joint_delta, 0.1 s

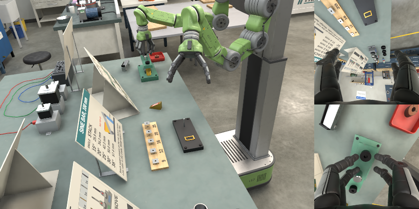R joints 14 0 87 21 128 138 -81, 541 -313 130, 0 0 -100, -97 -25 0, 36, tips 19 -26 146, 18 26 146, -18 25 146, -18 -25 146. L joints 14 9 50 87 86 151 54, 535 435 285, 30 57 -77, -88 47 0, 126, tips 18 74 147, 18 -74 147, -18 -74 147, -18 74 147. Torso joints 756. Base. Camera 851 1256 737, -18 -82 -54, -96 27 -8

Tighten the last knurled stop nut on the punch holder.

R509480517509492513192500t500500500i500500500m500500500r500500500 L500501505495496504496500 T497
